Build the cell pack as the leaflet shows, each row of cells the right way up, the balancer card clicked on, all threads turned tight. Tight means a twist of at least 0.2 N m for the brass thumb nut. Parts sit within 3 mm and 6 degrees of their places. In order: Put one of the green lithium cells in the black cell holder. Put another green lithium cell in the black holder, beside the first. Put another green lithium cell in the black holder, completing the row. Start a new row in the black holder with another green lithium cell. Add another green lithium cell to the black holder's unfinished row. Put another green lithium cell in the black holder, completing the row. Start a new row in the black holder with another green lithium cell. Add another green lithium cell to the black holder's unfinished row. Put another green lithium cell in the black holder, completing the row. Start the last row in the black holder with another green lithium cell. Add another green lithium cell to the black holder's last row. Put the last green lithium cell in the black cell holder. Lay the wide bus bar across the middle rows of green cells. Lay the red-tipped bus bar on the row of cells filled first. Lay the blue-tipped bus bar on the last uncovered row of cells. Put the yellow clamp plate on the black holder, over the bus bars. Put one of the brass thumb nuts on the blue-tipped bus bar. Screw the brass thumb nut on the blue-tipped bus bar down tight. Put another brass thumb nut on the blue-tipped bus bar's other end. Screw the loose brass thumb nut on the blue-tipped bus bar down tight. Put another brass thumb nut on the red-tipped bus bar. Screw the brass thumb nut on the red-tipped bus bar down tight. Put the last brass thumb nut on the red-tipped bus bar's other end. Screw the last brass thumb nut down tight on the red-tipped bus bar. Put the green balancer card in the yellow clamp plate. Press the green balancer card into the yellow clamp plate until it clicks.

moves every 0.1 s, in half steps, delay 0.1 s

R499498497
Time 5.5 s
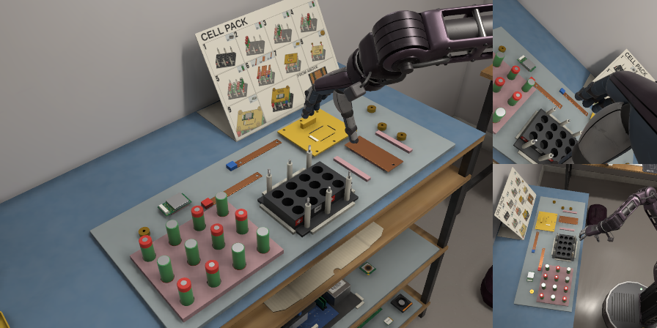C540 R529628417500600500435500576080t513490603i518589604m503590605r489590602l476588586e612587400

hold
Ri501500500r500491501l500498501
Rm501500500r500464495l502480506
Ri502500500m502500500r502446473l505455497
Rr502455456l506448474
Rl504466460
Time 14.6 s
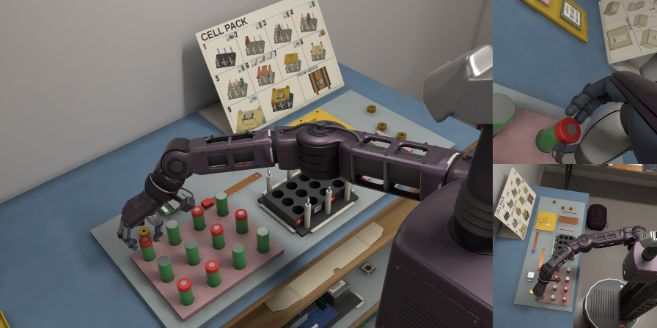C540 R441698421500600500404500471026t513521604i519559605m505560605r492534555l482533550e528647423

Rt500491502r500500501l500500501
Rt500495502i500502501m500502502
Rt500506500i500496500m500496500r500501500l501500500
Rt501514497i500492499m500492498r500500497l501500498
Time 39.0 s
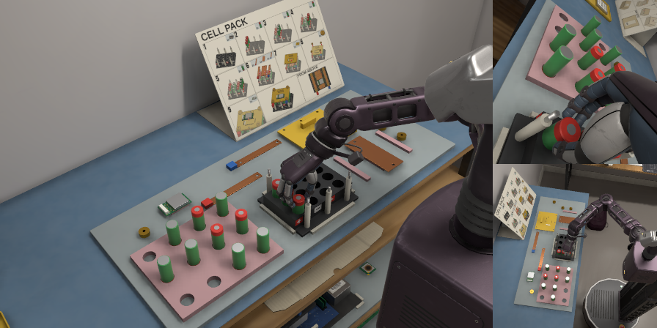C540 R520697444500600501406500465027t513518605i521559606m506558605r492535547l482535543e606644451

Rt500498500i499504500m500505500r500499505l500498504
Rm500501500r500499504l500499503
Rl500500502
Rt499501500r500500502l500501503
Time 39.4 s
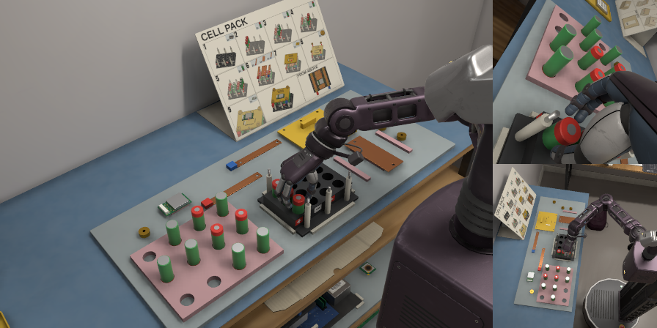C540 R520697444500600501406500465034t513516605i520563606m506562605r492534552l482533547e606644451

R499492497
R499476497r500500502
R487460491500504500500l500500501
R466452479500510500500r500500502
R439456465500518500500l501499501
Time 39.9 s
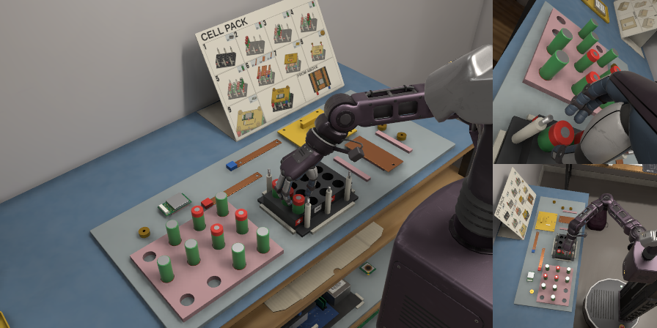C540 R518692444500600500406500467033t512516605i520563606m506562605r492534554l482534549e604641452

R417470452500524500500
R403482445500528500500
R399492443500532500500
R397498442499538502500e393498496
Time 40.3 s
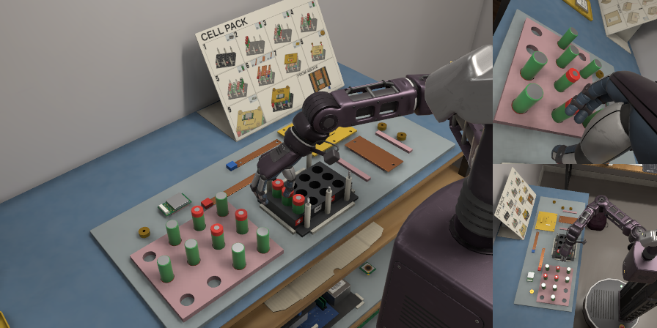C540 R505686436501600500402501480033t512516605i520563606m506562605r492534555l482533550e592640453

R399500443501540503500e390500488
R399500443501540503500e386506479
R399504443502540501500e379506468
R397504442500538500500
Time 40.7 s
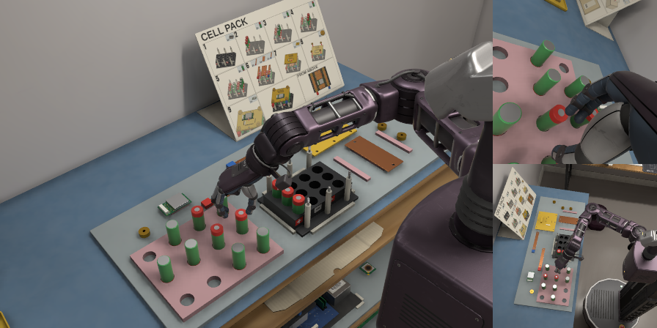C540 R483686424500600500400500508033t512516605i520563606m506562605r492534555l482533550e564641449

R397504442500538500500
R402510442502536501500
R404518443502532501500
R414530449502526501500
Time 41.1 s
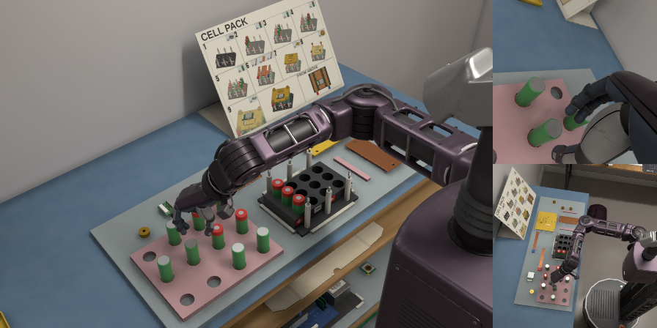C540 R463688413500600500405500533033t512517605i520563606m506562605r492534555l482533550e542642438

R436542463500520500500
R462546477502512501500
R485544490
R497530496501502503500
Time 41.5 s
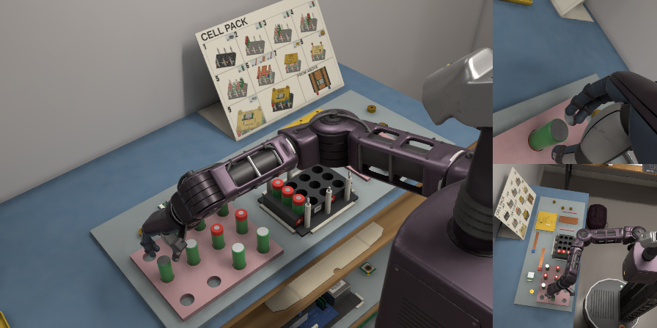C540 R452695407501600500410500544033t512517605i520563606m506562605r492534555l482533550e533648428

R502516501
hold
hold
hold
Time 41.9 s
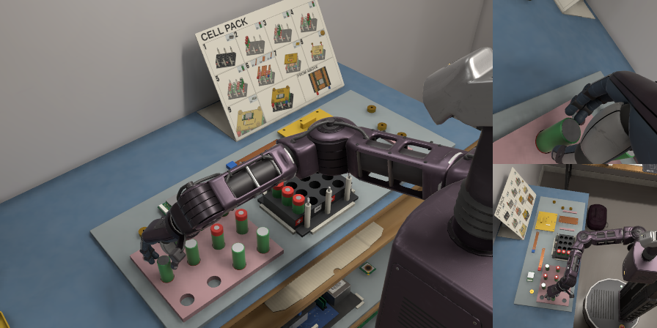C540 R451698407500600500410500544033t512517605i520563606m506562605r492534555l482533550e533649428

hold
R501500498
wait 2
R501500498t500512500i500486500m500488500
hold
Rt500512500i500491499m500488500
Rt501503499i499495498m500498499
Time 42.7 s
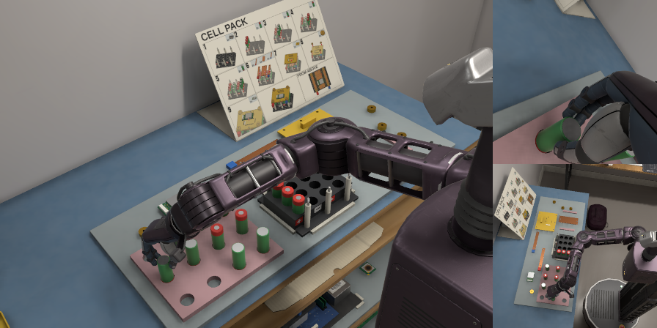C540 R452699407500600500410500544020t512522605i521555607m506555606r492534555l482533550e533649429

Rt501510496i499493497m499497497r500500499l500500499
Rt502516494i498491497m499495496r500500497l500500498
R502490496e499486502
R502474496l501500498
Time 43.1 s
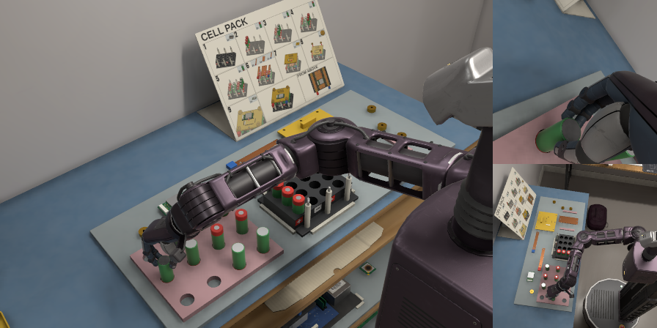C540 R452699407500600500410500544019t512522604i521554606m505554605r492534553l482533549e533649429

R503448499i498490497m500494498r500500498l501500498e498454508
R506424501500504500500t502515496r500500498e500434509
R522410510500506500500t502516496r500500498l500500498e510406519
R545408522500508500500t502517495r500500498l500500498
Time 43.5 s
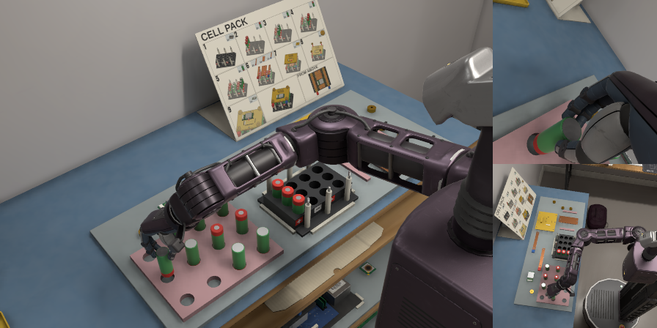C540 R452688407500600500411500545019t512522604i520554606m505554605r492534551l483533547e534637431

R569426537500510500500r500500498e556408544
R583442548498512499500r500500498l500500498e569412544
R594462553499514497500e580414541
R600474555499514497500e589436542
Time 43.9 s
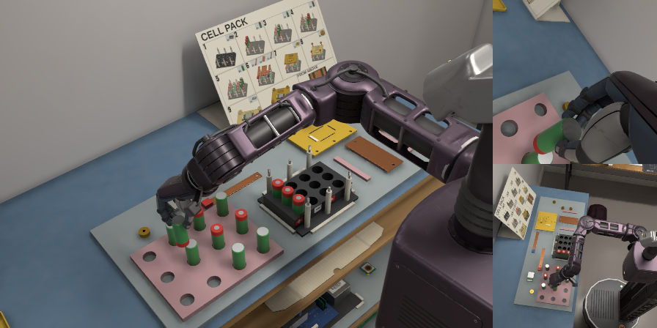C540 R463676414499600500414499550019t512523604i520554606m505554605r492534549l482533545e542624437

R600484555501514498500t502516496i498489497r499501499l500501499e592460541
R600488555501514498500e595478538
R601490557501514498500e600484534
R601492557498514499500e603474524
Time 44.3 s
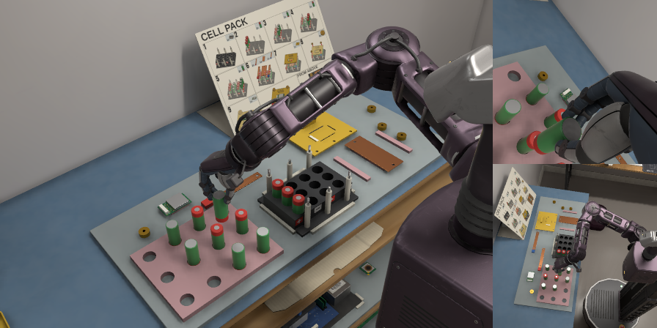C540 R485672426499600501419499559019t512522605i520554606m505554605r491535548l482534543e565614447

R602490555498516499500e605472516
R600490555501516498500t502517495r500501499l500501499
R600494555501514498500
R597502555501512498500
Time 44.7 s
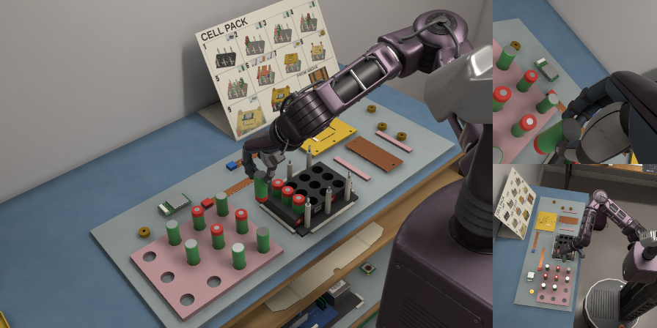C540 R502670436499600500425499566019t512522605i520554606m505554605r491535547l482534543e580611449

R596516554499512497500
R591532550501512498500e600532495
R574552540500510500500
R550570525500508500500
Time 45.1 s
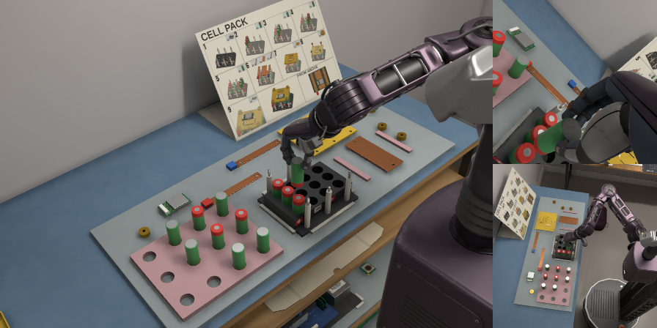C540 R523674448500600500431500573019t512522605i520554606m505554605r492535547l482535542e605618450

R526570514501506498500
R509560505501506498500
R500536500
R499518497
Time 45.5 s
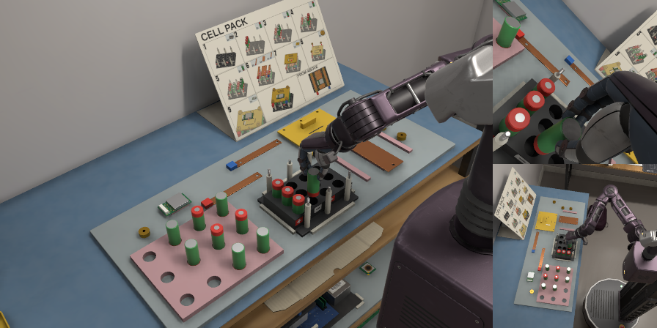C540 R528687451500600500434500576019t512522605i520554606m505554605r492535547l482535542e607625451

hold
hold
R499498497
hold
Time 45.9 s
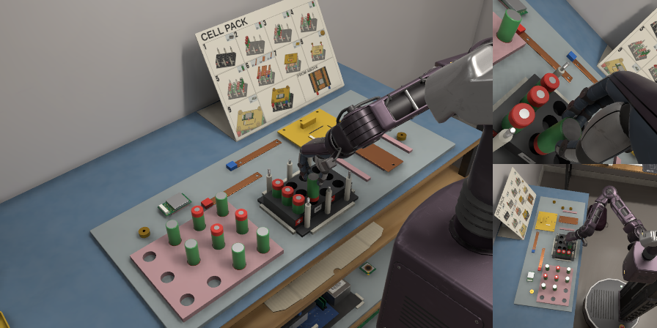C540 R528688451500600500435500576019t512522605i520554606m505554605r492535547l482535542e607625451

hold
R497498496
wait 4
R499502497498500504500
R499504497497500505500
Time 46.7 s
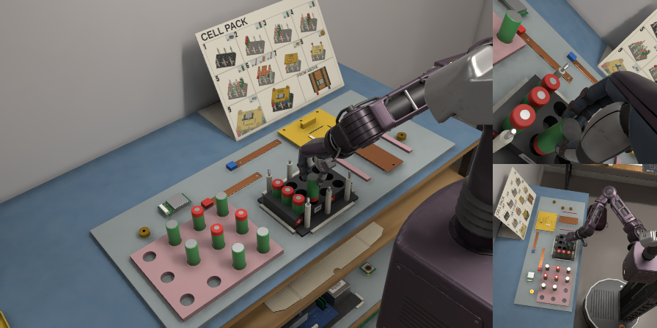C540 R528688451500600500435500576019t512522605i520554606m505554605r492535547l482535542e607625451

R502508496
R501510498
R499512497
R497512496
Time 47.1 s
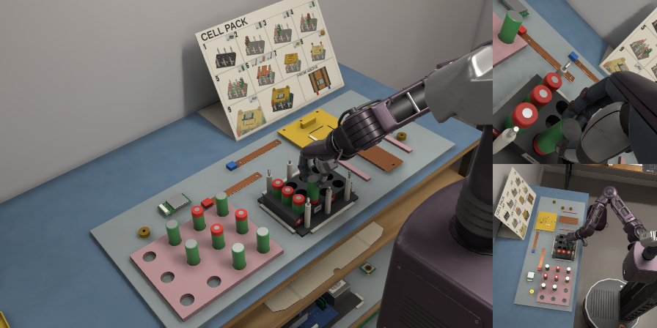C540 R528690451498600499435499576019t512522605i520554606m505554605r492535547l482535542e608626450

R499512497
R499512497
R499510497
R499510497
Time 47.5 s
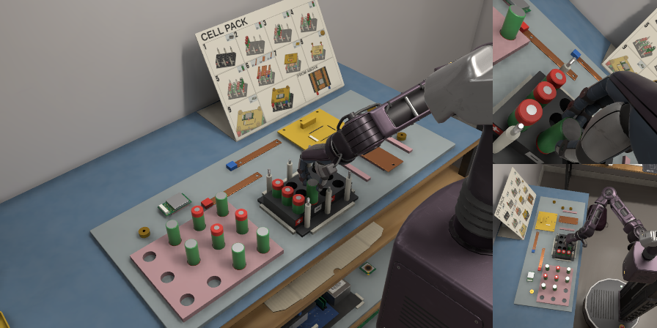C540 R528693451498600499435499576019t512522605i520554606m505554605r492535547l482535542e607628451

R499512497
R499512497
R499512497
R501512498
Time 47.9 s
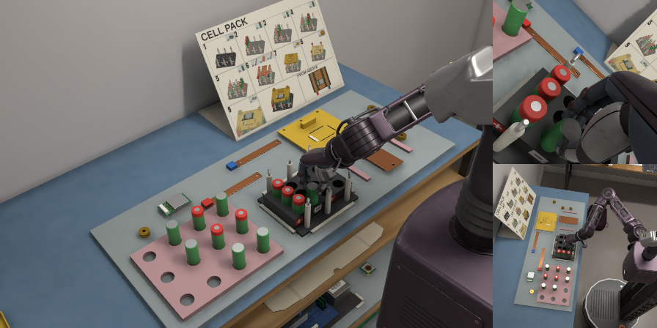C540 R528695451498600499435499576019t512522605i520554606m505554605r492535547l482535542e607629451

R501512498
hold
hold
R499498497
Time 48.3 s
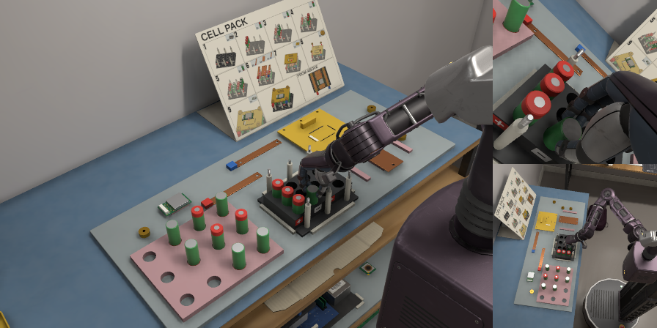C540 R528697451498600499435499576019t512522605i520554606m505554605r492535547l482535542e606630451

hold
hold
R498500499
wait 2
Rt502510497i499493498m500497499
Rt500502500i500499500m500499500
Rt500498500i500502500m500502500
Rt500497500i500504500m500504500
Rt500493500i500511500m500508500r500500501l500500501
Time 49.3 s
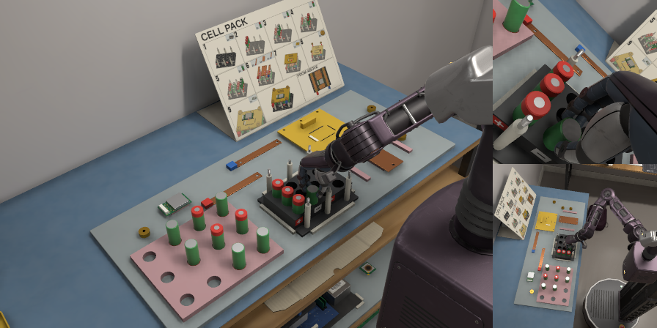C540 R528697451498600499435499576022t511520605i520555606m505555605r492535547l482535542e606630451

Rt501493500i499509499m500507500r500498503l501498502
Rt501497500i499505499r500499505l500499503
Rt501501500i500500499m500501500l500499505
R499492497r500500502l500499504
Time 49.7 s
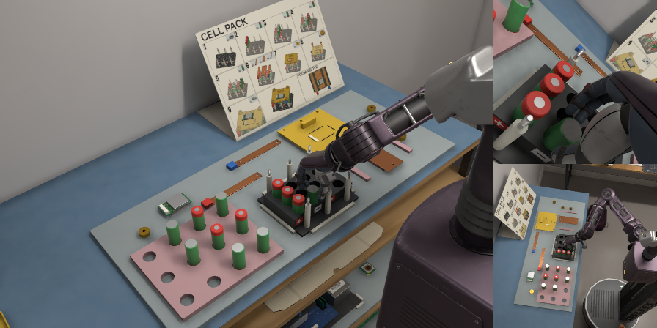C540 R528697451498600499435499576036t512515605i520564605m505562605r492534550l482534545e606630451

R497478496i500499500r500501503
R487466495502496501500l501499502
R466464488500492500500
R437468482500486500500r500500502
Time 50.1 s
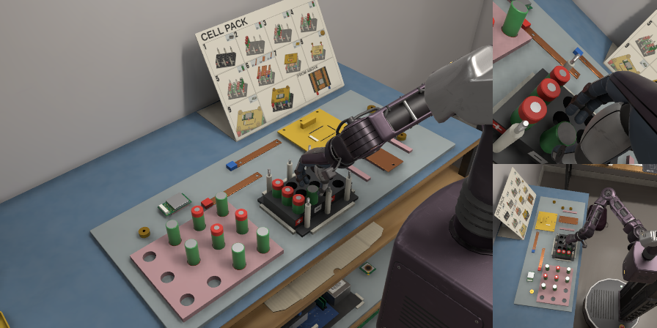C540 R527693451497600499434499575033t512517605i520562605m505562605r492535554l482532549e605628451

R411476475500480500500l500500501
R395486470503474499500e407482508
R392492468503470499500r500499501e399484502
R390494468502466501500e404484496
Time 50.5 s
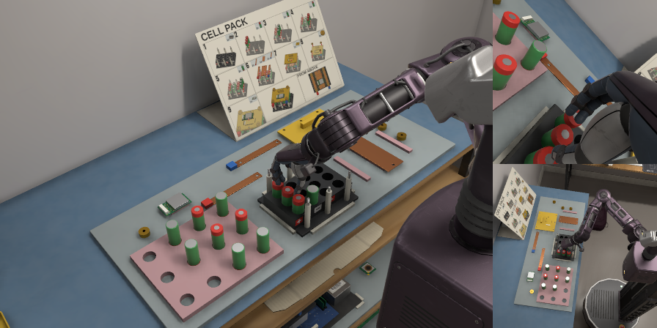C540 R510689446498600499424499564033t512517605i520562605m505562605r492535555l482532550e587624453

R390496468500464500500
R390496468500462500500
R387496468502460501500
R389498469502462501500
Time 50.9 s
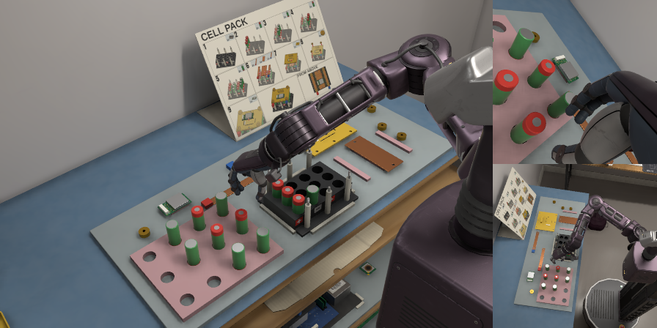C540 R488688440499600499410500544033t512517605i520562605m505562605r492534556l482532550e569623450

R389500469502464501500
R390504468502466501500e405510462
R392512468502470501500
R402520471502474501500
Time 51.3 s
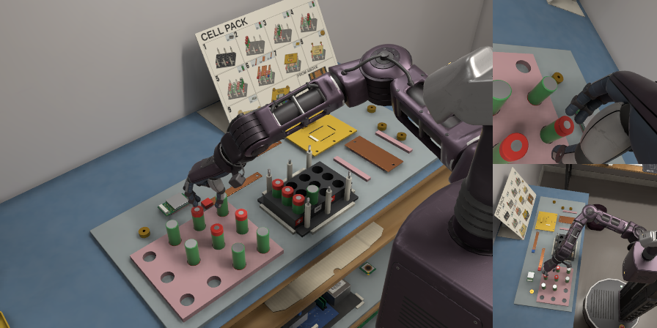C540 R467688434500600500402500521033t512517605i520562605m505562605r492534556l482532550e550625443

R426536478500480500500
R451542485502488501500
R478542495502494501500
R494532499
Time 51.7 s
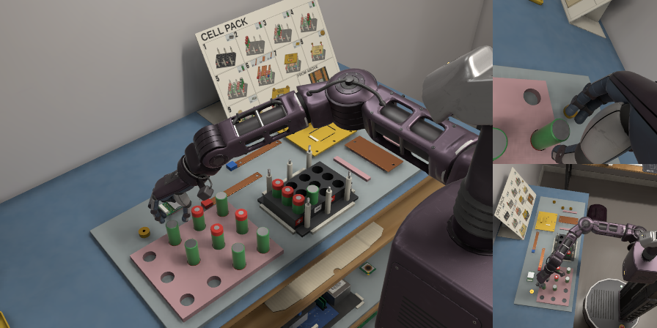C540 R453695430500600500400500509033t512517605i520562605m505562605r492534556l482532550e540634437

R500518500
hold
R501500498
hold
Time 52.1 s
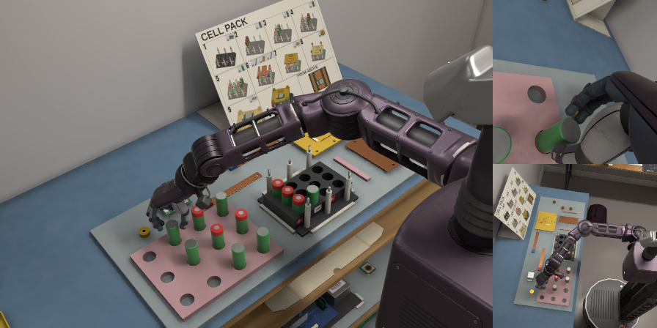C540 R453698431500600500400500509033t512517605i520562605m505562605r492534556l482532550e540635436

Rt500504500i500497500m500496500
Rt500513500i500488500m500488500
Ri500488500m500488500
Rt500505500i500495500m500497500
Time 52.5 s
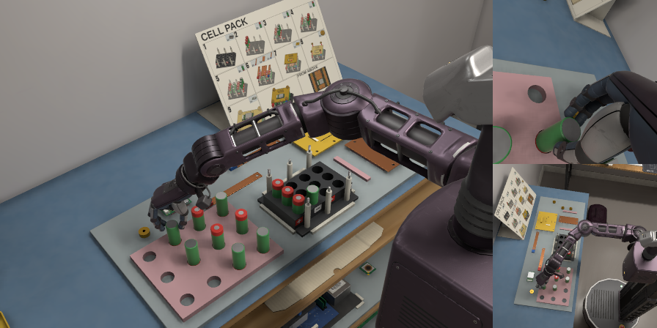C540 R453698431500600500400500509020t512522606i520555606m505555606r492534556l482532550e540635437

Rt501507497i499500499m500500498r500500499l500501499
Rt502514495i499498498m500497497r500500497l501500498
Rt502516495i499495498m500494497
R499484497t501513496i499493498l501500498
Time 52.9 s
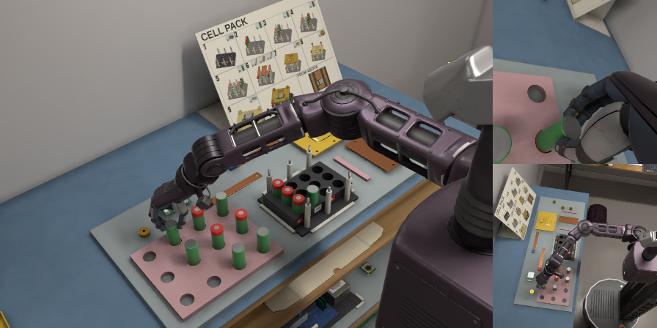C540 R453698431500600500400500509020t513524604i520557605m505556605r492534554l482533549e540635437

R501464498t501513496i499490497m500492497r500500498l501500498
R509436500r500500498e511458508
R522418505i499491498r500500498l500500498e525446516
R549412515t501514496r500500498l500500498e554438530
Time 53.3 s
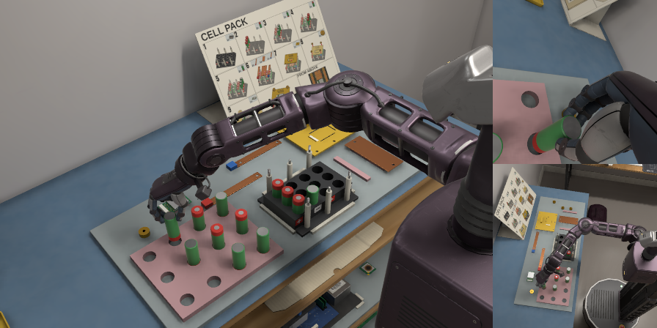C540 R455688431500600500400500509019t513524604i520556605m505555605r492534551l483533546e543628438

R573420524e576446539
R595438534r500500498l500501498e592454544
R606454540e607466542
R611470542e611478538
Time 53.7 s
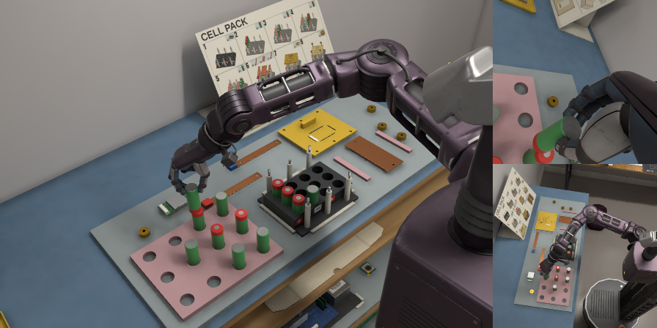C540 R471675438499600500400499509019t513524604i520556605m505555605r492534549l482533544e560619446

R614478542r500501498l500501499e617490532
R614484542e615496524
R617484541e617500516
R615488540e619506508
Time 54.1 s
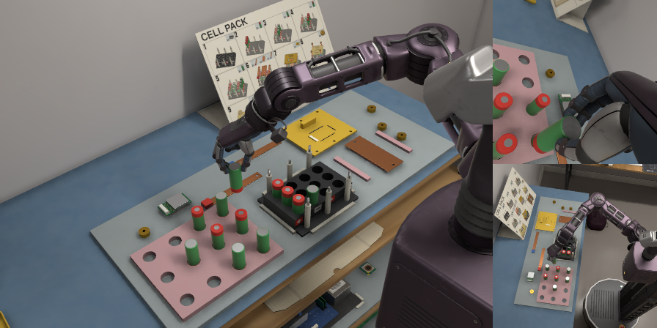C540 R493672446499600500400499509019t513524604i520556605m505555605r492534548l482534543e582617451

R614492542m500493498r499501499l500501500e618512501
R612510541e615522494
R609528539e604528488
R586554531
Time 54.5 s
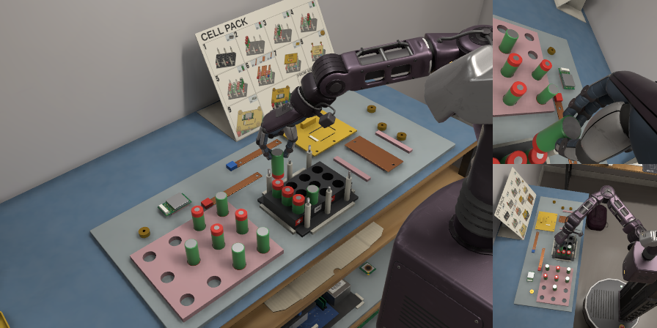C540 R515673455499600500400499509019t513524604i520556605m505555605r491535547l482535543e604621451

R557570520
R527572508
R510558503
R500532500
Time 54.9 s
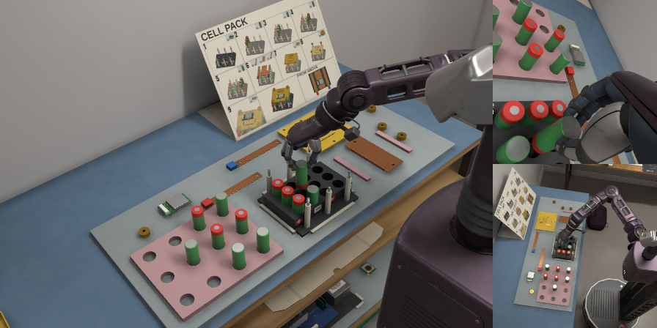C540 R523686458500600500400500509019t513524604i520556605m505555605r491535547l482535543e610628450

R499514497
hold
hold
hold
R501498498
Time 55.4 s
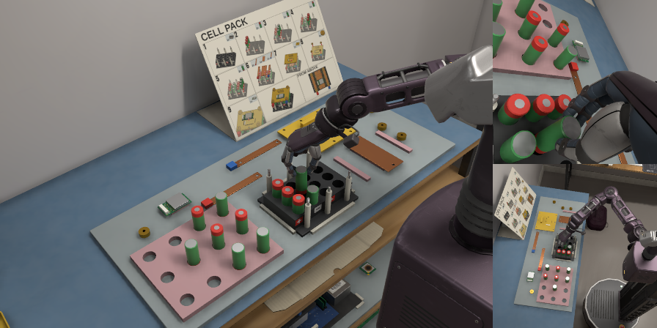C540 R523688458500600500400500509019t513524604i520556605m505555605r491535547l482535543e610628450

R504502497500502504500
R505506496501502507500
R505510496
R501510498
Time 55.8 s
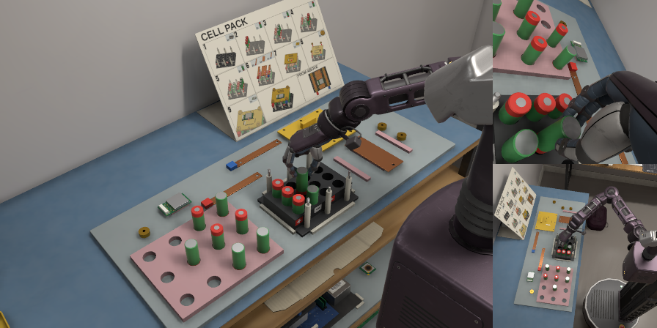C540 R523689458497600500401497510019t513524604i520556605m505555605r491535547l482535543e612629450

R499510497
R497512496
R499512497
R499512497
